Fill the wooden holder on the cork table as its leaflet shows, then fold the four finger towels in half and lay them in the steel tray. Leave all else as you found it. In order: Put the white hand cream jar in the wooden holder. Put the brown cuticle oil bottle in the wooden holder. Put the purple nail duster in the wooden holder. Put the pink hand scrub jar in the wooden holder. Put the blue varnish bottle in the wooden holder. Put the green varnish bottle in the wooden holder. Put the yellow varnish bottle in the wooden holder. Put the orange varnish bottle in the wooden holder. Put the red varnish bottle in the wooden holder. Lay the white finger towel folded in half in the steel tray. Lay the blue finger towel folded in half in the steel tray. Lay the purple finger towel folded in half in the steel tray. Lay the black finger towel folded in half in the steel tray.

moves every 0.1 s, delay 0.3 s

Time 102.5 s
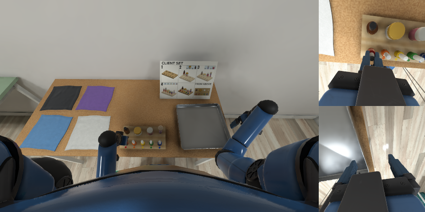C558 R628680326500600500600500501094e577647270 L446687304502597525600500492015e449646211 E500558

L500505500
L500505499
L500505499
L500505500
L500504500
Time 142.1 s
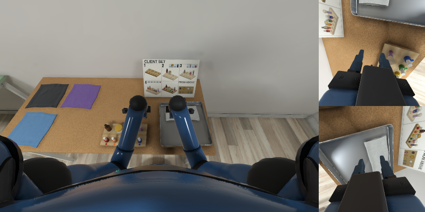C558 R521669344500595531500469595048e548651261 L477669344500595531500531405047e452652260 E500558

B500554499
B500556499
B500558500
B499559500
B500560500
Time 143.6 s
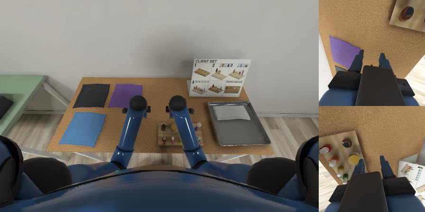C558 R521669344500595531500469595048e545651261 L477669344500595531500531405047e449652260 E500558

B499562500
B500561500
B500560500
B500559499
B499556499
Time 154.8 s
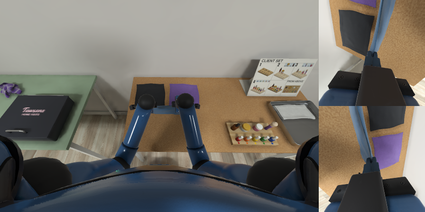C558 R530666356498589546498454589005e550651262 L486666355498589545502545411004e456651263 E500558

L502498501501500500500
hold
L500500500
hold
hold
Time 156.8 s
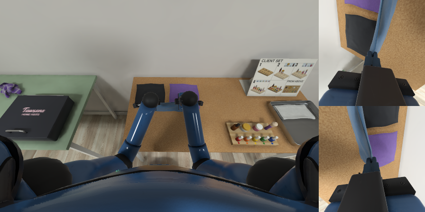C558 R533663360498587549496451587005e551651263 L489664358498587549503549413004e458650267 E500558

B500482500
B500479500
L500500500501499500500 B500475501
B500471501
B500468500
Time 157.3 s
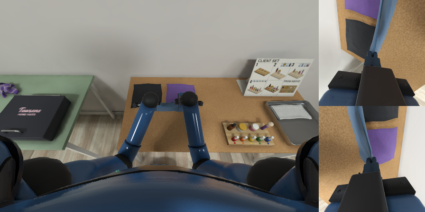C558 R533664360498587550496450587005e551651263 L489664358498587549503549413004e458650267 E500558

B500465500
B500463500
B500460501
L500499500500500500500 B500457501
B500454501
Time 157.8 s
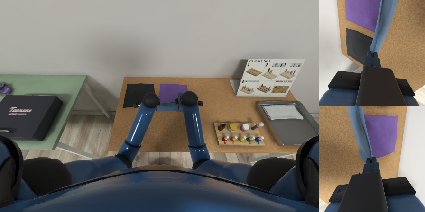C558 R533664360498587550496450587005e549651263 L489664358497587549504549413004e456650266 E500558

B499451500
B499449500
B500447501
B500445501
L499500500 B500443500
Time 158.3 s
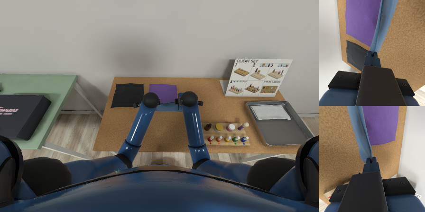C558 R533664360498587550496450587005e549651263 L490664358498587549504549413004e456650266 E500558

B500441500
B500440501
B500439501
B500438501
B500437501
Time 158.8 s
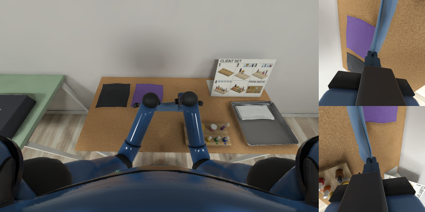C558 R533664360498587550496450587005e548651263 L489664358498587549504549413004e455650266 E500558

B500436501
B500436500
B500436500
B500436501
B500435501
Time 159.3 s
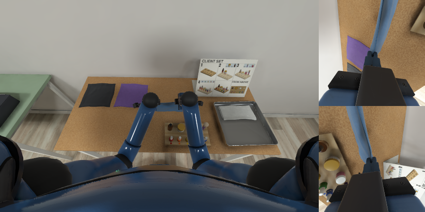C558 R533664360498587550496450587005e551651263 L489664358498587549504549413004e458650266 E500558

B499436501
B499437501
B500438500
B500439500
B500440501
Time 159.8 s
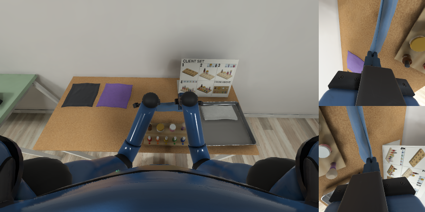C558 R533664360498587550496450587005e547651263 L489664358497587549504549413004e454650266 E500558

B500441501
B500443501
B500445501
B500446500
B500448500
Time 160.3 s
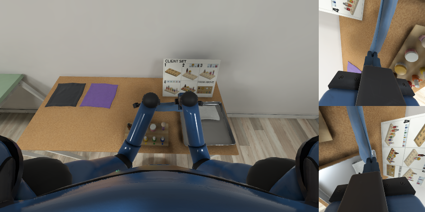C558 R533664360498587550496450587005e548651263 L489664358497587549504549413004e455650266 E500558

B500451501
B500454501
B499456500
B499458500
B500462501
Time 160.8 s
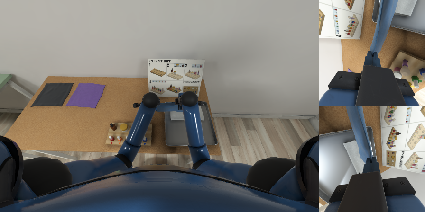C558 R533664360498587550496450587005e548651263 L489664358497587549504549413004e455650266 E500558

B500465501
B500468500
B500470500
B500474500
B500477500
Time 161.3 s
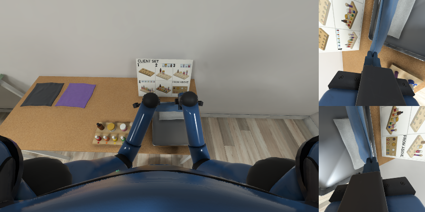C558 R533664360498587550496450587005e549651263 L489664358497587549504549413004e456650266 E500558

B500481500
B500485500
B500488500
B500492501
B500495501
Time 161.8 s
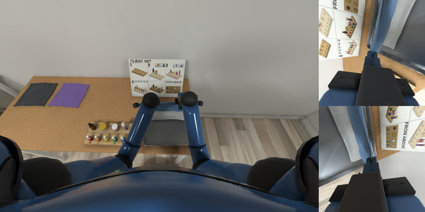C558 R533664360498587550496450587005e550651263 L489664358497587549504549413004e456650266 E500558

hold
hold
hold
hold
hold
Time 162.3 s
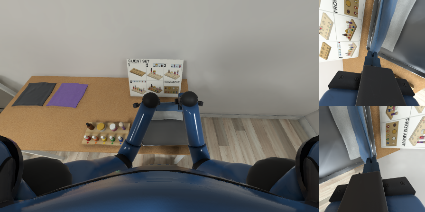C558 R533664360498587550496450587005e551651263 L489664358497587549504549413004e458650266 E500558

hold
hold
hold
R500500497 L500500497
R500501493 L500501493501500500500
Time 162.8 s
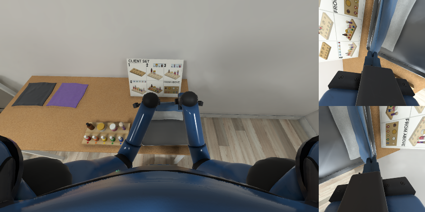C558 R533664360498587550496450587005e551651263 L489664358498587549504549413004e458650266 E500558

R501502488501500500500 L500502489
R501503485502501500500 L501502486502501500500
R501503482502501500500 L501503483502501500500
R501504480 L501503481502501500500
R501506481502500500500 L501505482502501500500
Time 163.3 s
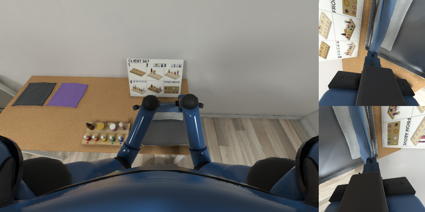C558 R534664356498586550497450586005e552652260 L489665355498587550504550414004e457651264 E500558

R501508483 L500508485
R500511487502501500500 L500511489502500500500
R500514492 L500514493
R500515497501500500500 L500515497501500500500
R501514499501500500500 L500513499
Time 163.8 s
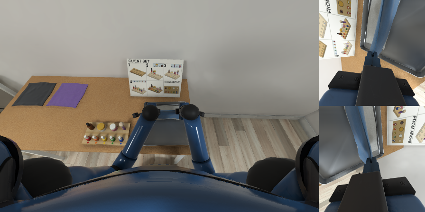C558 R534669346499585553498447585005e555653246 L490669345498585553502553415004e452652253 E500558

R501510500 L500509500501500500500
R500506500501500500500 L500506500
R500505498 L500505498501500500500
R500506496501500500500 L500505496
R500507494502500500500 L500507494502500500500
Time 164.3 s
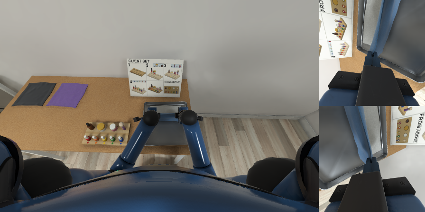C558 R534675345499584554498446584005e556653242 L490675344498584554502554416004e450653250 E500558

R500509492503500500500 L500510492503500500500
R500512489503500500500 L500512490503500500500
R500513488503500500500 L500513488503500500500
R500512487503500500500 L500512486503500500500
R501511486503500500500 L500512485503500500500
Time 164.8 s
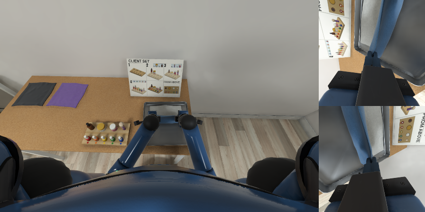C558 R534679342499582557498443582005e558652237 L490679341498582557502557418004e447653246 E500558

R501511485 L500511486
R500512485502500500500 L500511486502501500500
R500512486503500500500 L500512486503500500500
R500512486503500500500 L500513485
R500512486502500500500 L500512486502500500500
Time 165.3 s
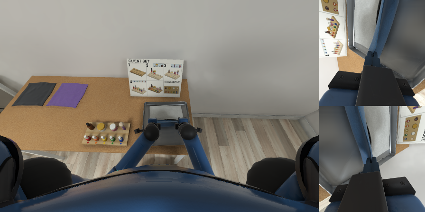C558 R534686335499580560498440580005e563650226 L490686334498580560502560420004e441652239 E500558

R501512486502500500500 L500512486502500500500
R501512486502500500500 L500512486502500500500
R500513486502500500500 L500513486502500500500
R500513486503500500500 L500513486503500500500
R500512487 L500512487
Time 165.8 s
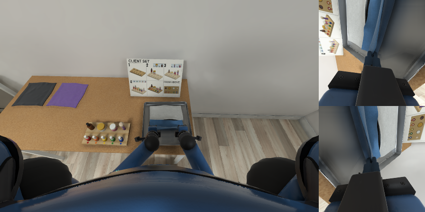C558 R535694326499577564498436577005e569646216 L490694325498577564502564423004e433651233 E500558

R500511488502499500500 L500511489502501500500
R500509490 L500509491
R501506493501500500500 L500506493501500500500
R500503497 L500503496
R500501498 L500502498
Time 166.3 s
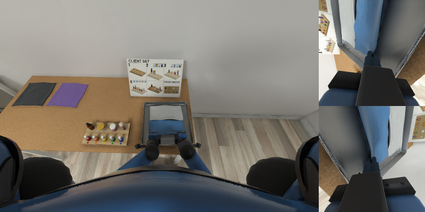C558 R535700320498575566498434575005e574644213 L491700319499575566501567425004e429650231 E500558

hold
R500500500
hold
R500500500500500500519 L500499500500500500519
hold
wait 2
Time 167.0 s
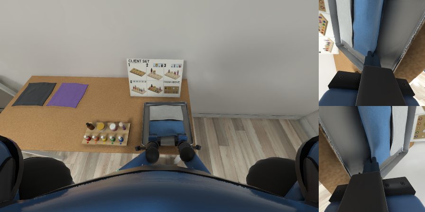C558 R535701318498575567498433574005e576643212 L491701317498574567502567426004e427649231 E500558

hold
hold
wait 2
R501493493500500500494 L500494492500500500494
R501486486 L500487485
R500482485498501501500 L500483486498500500500
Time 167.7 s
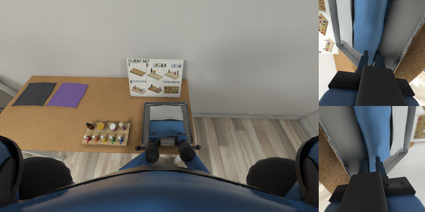C558 R535701318498575567498433574024e576643212 L491701317498574567502567426023e427649231 E500558

R500481489496501500504 L500481490496500500515
R500480494494500500500 L500480493494500500506
R500480499492500500510 L500479499492500500510
R497482516492501500500 L497482517491500500500
R494485532492501500504 L494485534491500500507
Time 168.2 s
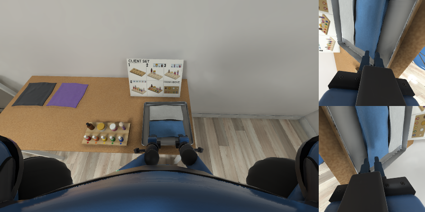C558 R535694313499576564499435576018e581641210 L491694312499576565502565424017e424649231 E500558

R493487539491501500500 L493487540492501500500
R494488539491501500503 L494487540492501500504
R494488538492501500500 L494487539492501501500
R494487536493502500504 L494487538493501501504
R494486536492502500500 L494487538493501500500
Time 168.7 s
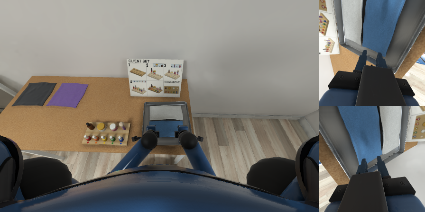C558 R532684325499586551500449586035e564650227 L488684325500586550501550414035e440652237 E500558

R493487536492501500504 L494487538493501500503
R493487536492501500500 L494487538492501501500
R494487536492501500503 L494487538492501501504
R494487536493502500500 L494487538493501500500
R494487535493502500500 L494487537493501500500
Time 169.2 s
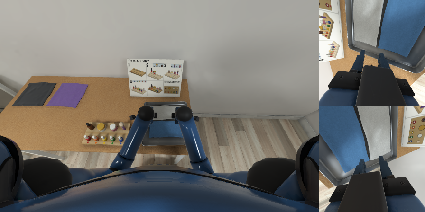C558 R529678344500592539502461592043e554653251 L485678344501592539499539408041e451652255 E500558

R495488530493501500500 L494488532494501500500
R496490524495500500503 L495490525495501500503
R497493517497500500500 L497493517496501500500
R498495510498501500500 L499495511498500500500
R499497504
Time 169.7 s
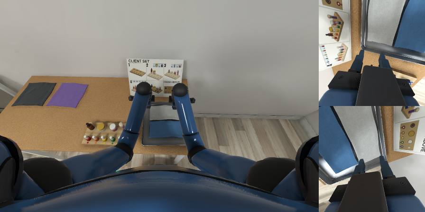C558 R526671362501597525504475597046e546647278 L482671364501597525496525403045e458646279 E500558

L499499501
hold
hold
hold
B500503500
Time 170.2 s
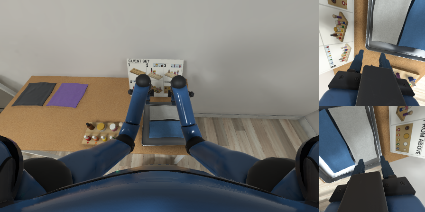C558 R525669368501598521505479598049e544644285 L481669370501598521496521402048e459642287 E500558

R500500500 B501508500
B502514500
B503519500
B503525500
B504530500
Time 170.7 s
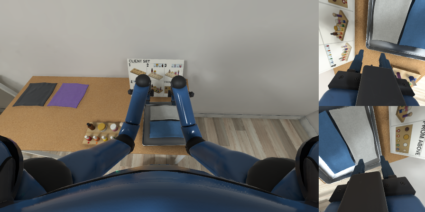C558 R524669368501598521505479598049e544644285 L480669370501598521496521402048e459642287 E500558

B504535500
B505539500
B505544500
B506548501
L499500500 B507553501
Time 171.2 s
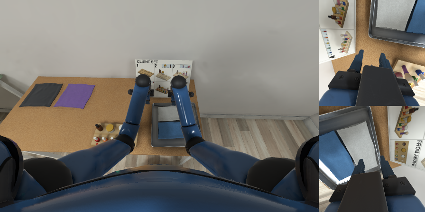C558 R525669368501598521505479598049e544644285 L480669370501598521496521402048e459642286 E500558

B508556500
L499500500 B507560500
B507562500
B508565500
B509567501
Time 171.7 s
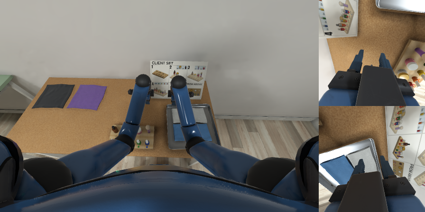C558 R525669368501598521505479598049e547644285 L481669370501598521496521402048e462642286 E500558

B509569501
B509570500
B509571500
B509571500
B509571500
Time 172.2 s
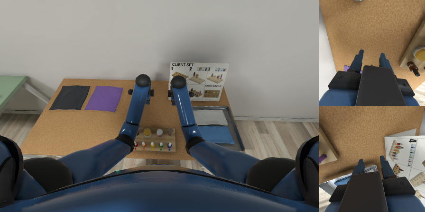C558 R525669368501598521505479598049e548644284 L481669370501598521496521402048e463642286 E500558

B509571501
B509570501
B509569500
B508566500
B508564500
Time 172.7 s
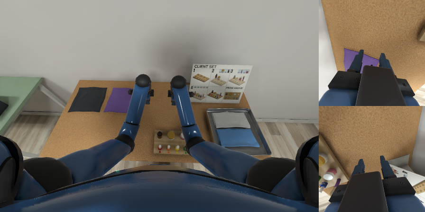C558 R525669368501598521505479598049e548644285 L481669370501598521496521402048e463642286 E500558

B508562500
B507559500
B506555501
B506551501
B506547500
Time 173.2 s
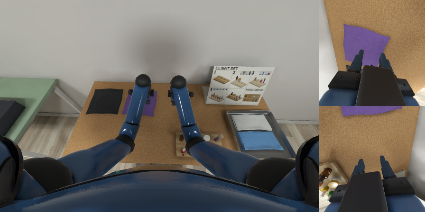C558 R525669368501598521505479598049e548644285 L481669370501598521496521402048e463642286 E500558

B506543500
B505539500
B504534500
B504529500
B503523500
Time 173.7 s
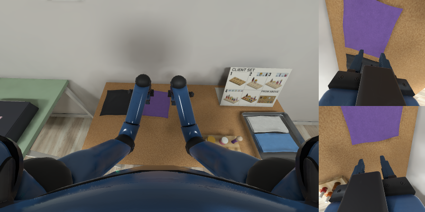C558 R525669368501598521505479598049e547644285 L481669370501598521496521402048e462642286 E500558

B502517500
B502512500
B501507500
hold
hold
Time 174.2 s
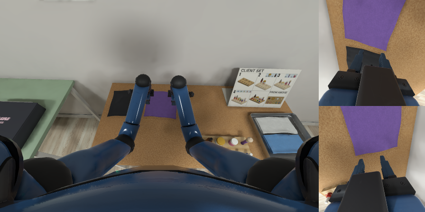C558 R525669368502598521505479598049e546644285 L481669370501598521496521402048e461642286 E500558

hold
hold
hold
hold
R500504503499500500500 L500504503499500500500
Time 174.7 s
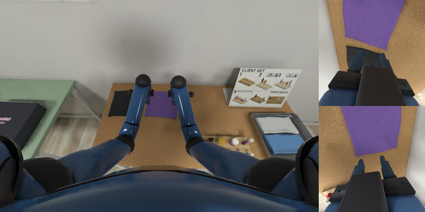C558 R525669368501598521505479598049e544644285 L481669370501598521496521402048e459642287 E500558

R501510506498500500500 L501509506498500500500
R502516510496501500500 L502516511496501500500
R502521513494501501500 L502521516495501501500
R501525517493501501500 L501525519493501501500
R501528519493501501500 L502528521493502500500
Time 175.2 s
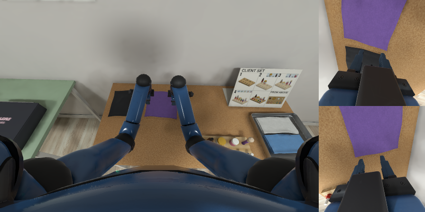C558 R525673371502598518505482598049e544642288 L481673373501598518495518402048e460641290 E500558

R502530519493501501500 L503529521493502500500
R502530518494501501500 L503529520493501500500
R502530514495501500500 L502530517495501500500
R501531510496500500500 L501531512497501501500
R500528505 L501529506498500500500
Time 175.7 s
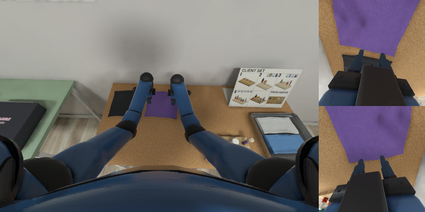C558 R526687379500600505507495600049e544637297 L482687382500600505493505400048e462633300 E500558

R500523502500500500500 L501524502
R500516500 L500517500
R500510499 L500510500
R500505499
L500501500
